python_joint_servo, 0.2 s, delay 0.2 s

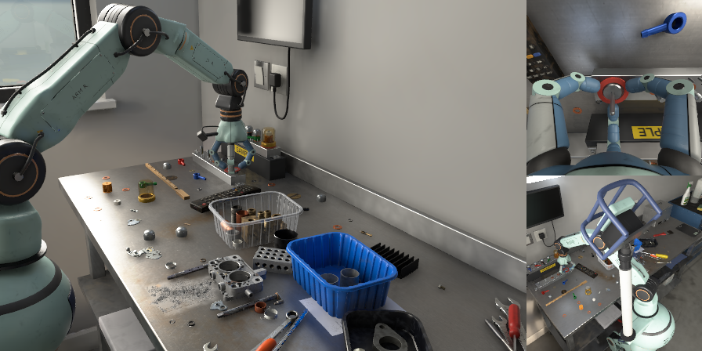R joints -19 37 75 -4 58 -38, 549 199 33, 1 1 -100, 51 86 1, 40, tips 0 -30 132, 23 12 132, -25 12 132. Torso joints 237. Base. Camera -69 -972 488, 49 80 -34, 85 -52 1
arm.servo_j([-0.340, 0.653, 1.306, -0.062, 1.012, -0.672])
arm.gripper.move(0.040)
arm.move_thumb(0.000, -0.030, 0.132)
arm.move_index(0.023, 0.012, 0.132)
arm.move_middle(-0.025, 0.012, 0.132)
torso.move(0.237)
base.move(0.000, 0.000, 0.000)

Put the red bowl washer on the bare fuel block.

arm.servo_j([-0.318, 0.587, 1.270, -0.054, 1.112, -0.702])
arm.gripper.move(0.035)
arm.move_thumb(0.000, -0.027, 0.131)
arm.move_index(0.017, 0.010, 0.130)
arm.move_middle(-0.019, 0.011, 0.131)
